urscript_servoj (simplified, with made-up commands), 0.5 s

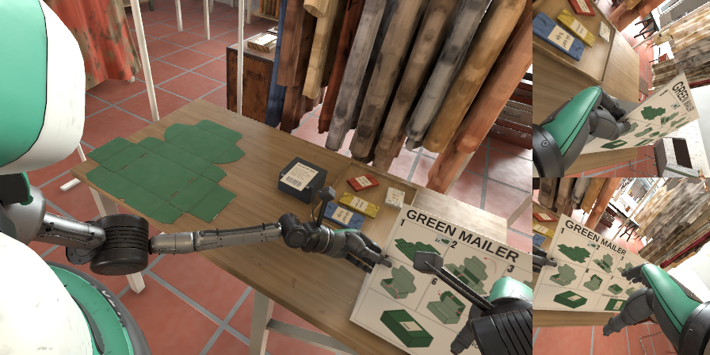R joints 28 81 -29 127 41 -64 60, 480 -330 265, 20 -5 -98, 96 -19 20, 96, tips 15 -12 123, 21 106 124, 4 106 125, -13 107 122, -28 104 102. L joints 33 -1 -41 67 41 -25 87, 580 -169 147, 14 -98 -10, -85 -17 49, 3, tips 16 -33 125, 21 -49 125, 4 -53 123, -13 -50 122, -28 -51 110. Torso joints 342. Base. Camera 86 -201 714, 59 46 -66, 66 -75 7
right: servoj([0.4969, 1.4170, -0.5089, 2.2104, 0.7166, -1.1251, 1.0519])
right: rq_move(0)
right: set_thumb([0.015, -0.012, 0.123])
right: set_index([0.021, 0.106, 0.124])
right: set_middle([0.004, 0.106, 0.125])
right: set_ring([-0.013, 0.107, 0.122])
right: set_little([-0.028, 0.104, 0.102])
left: servoj([0.5773, -0.0149, -0.7188, 1.1617, 0.7185, -0.4404, 1.5206])
left: rq_move(248)
left: set_thumb([0.016, -0.033, 0.125])
left: set_index([0.021, -0.049, 0.125])
left: set_middle([0.004, -0.053, 0.123])
left: set_ring([-0.013, -0.050, 0.122])
left: set_little([-0.028, -0.051, 0.110])
set_torso([0.342])
set_base([0.000, 0.000, 0.0000])

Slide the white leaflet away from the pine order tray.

left: servoj([0.5752, -0.0158, -0.7161, 1.1629, 0.7141, -0.4414, 1.5221])
left: rq_move(177)
left: set_thumb([0.015, -0.022, 0.124])
left: set_index([0.021, -0.068, 0.127])
left: set_middle([0.004, -0.067, 0.124])
left: set_ring([-0.012, -0.064, 0.122])
left: set_little([-0.028, -0.070, 0.109])
